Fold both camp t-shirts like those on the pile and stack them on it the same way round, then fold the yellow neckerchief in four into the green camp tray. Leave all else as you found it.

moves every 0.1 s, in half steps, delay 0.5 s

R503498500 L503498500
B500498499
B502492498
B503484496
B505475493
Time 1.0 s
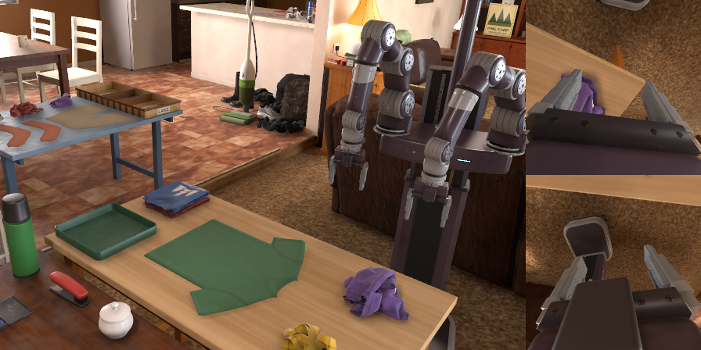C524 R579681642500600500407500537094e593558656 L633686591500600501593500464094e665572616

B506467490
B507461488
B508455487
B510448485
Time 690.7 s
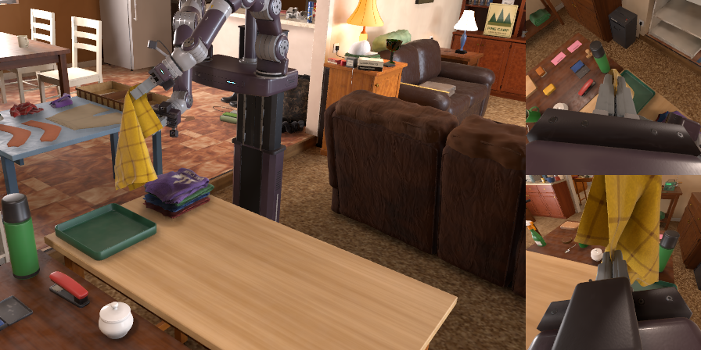C524 R414636630469519407405488529006e434565717 L405608627423560481499529596007e482534686

R502498503498500497500
R501500504
hold
hold
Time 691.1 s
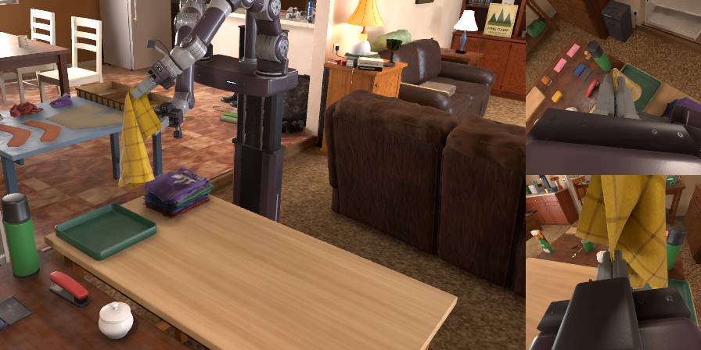C524 R416635629469518406405497531006e435566717 L406609627424563484513538592007e482533685

hold
hold
hold
hold
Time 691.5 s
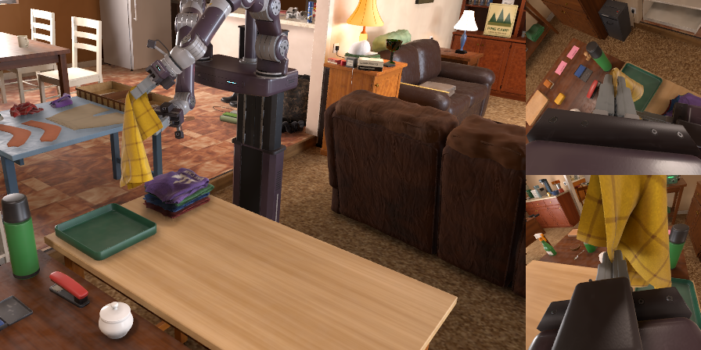C524 R417635628470517406405500531006e435566717 L406609628425564485516540590007e482533685

hold
hold
hold
hold
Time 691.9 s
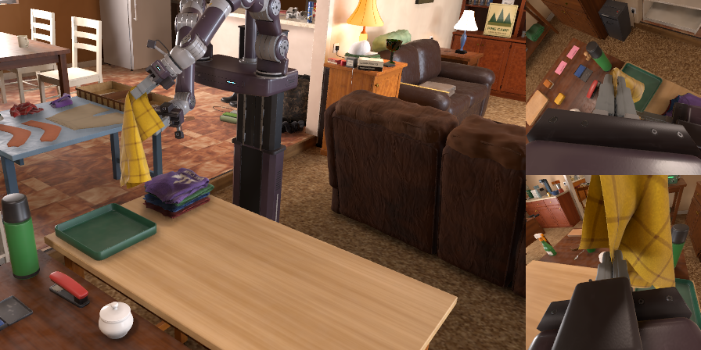C524 R417635628469517406405500531006e435566717 L406609628425564485516540590007e482533685

hold
hold
hold
hold
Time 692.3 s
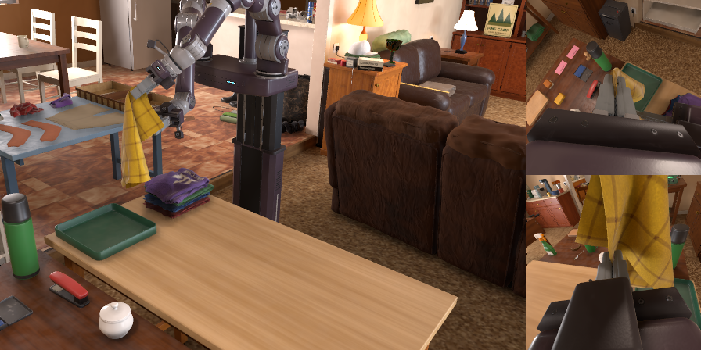C524 R417635628470517406405500531006e435566717 L406609628425564485516540590007e482533685

hold
hold
hold
hold
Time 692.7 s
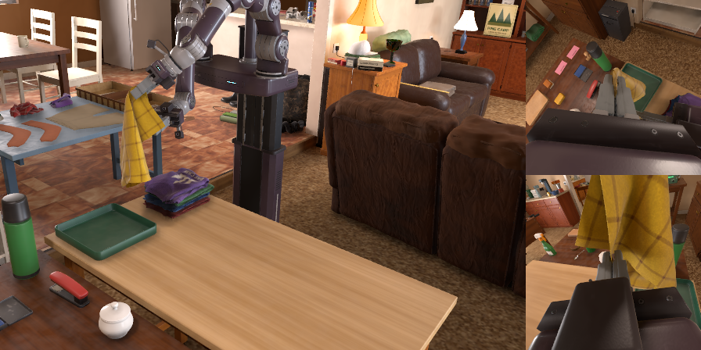C524 R417635628469517406405500531006e435566717 L406609628425564485516540590007e482533685

hold
hold
hold
hold
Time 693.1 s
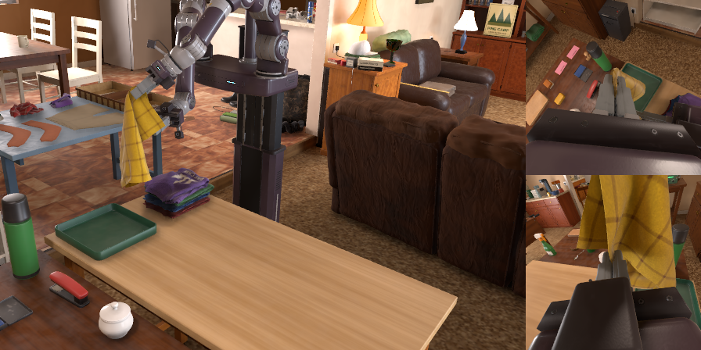C524 R417635628470517406405500531006e435566717 L406609628425564485516540590007e482533685

hold
hold
hold
hold
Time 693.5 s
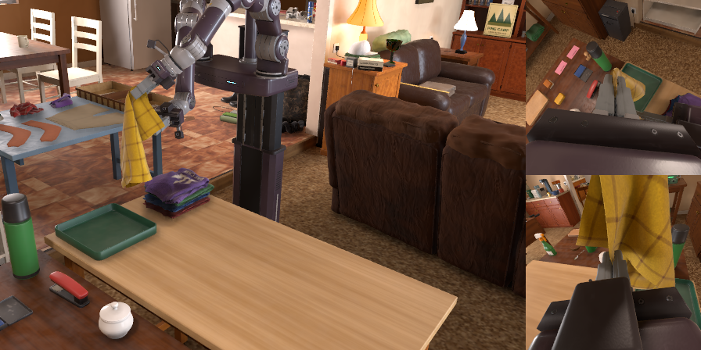C524 R417635628470517406405500531006e435566717 L406609628425564485516540590007e482533685

hold
hold
hold
hold
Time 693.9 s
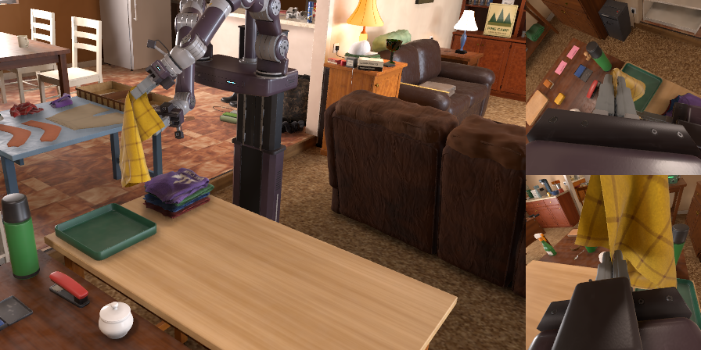C524 R417635628469517406405500531006e435566717 L406609628425564485516540590007e482533685

hold
hold
hold
hold
